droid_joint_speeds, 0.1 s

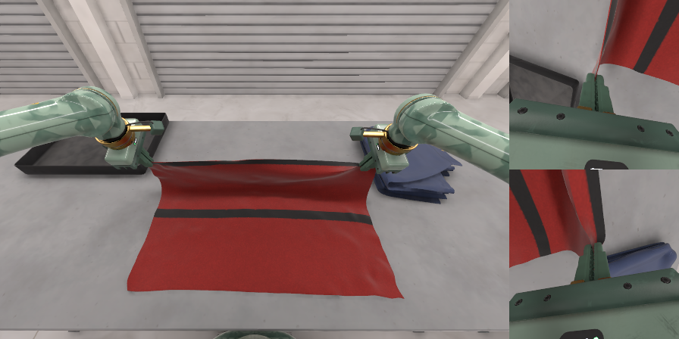R joints 69 58 -64 107 94 -99 -15, 532 -311 935, 30 0 -95, 95 1 30, 3. L joints 92 58 -92 106 97 -87 -14, 538 297 946, 30 0 -96, -96 0 -30, 2. Torso joints 317. Base. Head 0 49. Camera 159 0 1350, 66 0 -76, 0 -100 0

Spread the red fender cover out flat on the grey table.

[0.00, -0.06, -0.01, -0.11, -0.01, 0.01, -0.06, 0.95, -0.02, -0.06, 0.00, -0.11, 0.01, 0.02, -0.06, 1.00, 0.000, -0.241, 0.000, 0.00, 0.00, 0.00]
